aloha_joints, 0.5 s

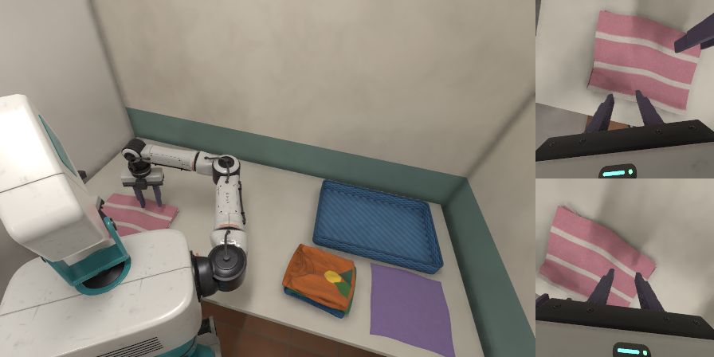R joints 96 16 -88 80 -85 92 75, 502 -37 79, 2 3 -100, -17 -98 -3, 48. L joints 116 40 -111 116 -81 71 62, 437 137 79, 16 -8 -98, -18 -98 5, 51. Torso joints 242. Base. Camera -267 -194 887, 67 -28 -69, -32 -94 7
[2.022, 0.706, -1.942, 2.017, -1.416, 1.239, 1.077, 0.40, 1.667, 0.277, -1.544, 1.404, -1.489, 1.605, 1.305, 0.38, 0.242, 0.000, 0.000, 0.000]

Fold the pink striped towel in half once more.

[1.972, 0.654, -1.931, 2.041, -1.476, 1.196, 0.917, 0.40, 1.637, 0.082, -1.564, 1.033, -1.486, 1.604, 1.378, 0.38, 0.242, 0.000, 0.000, 0.000]
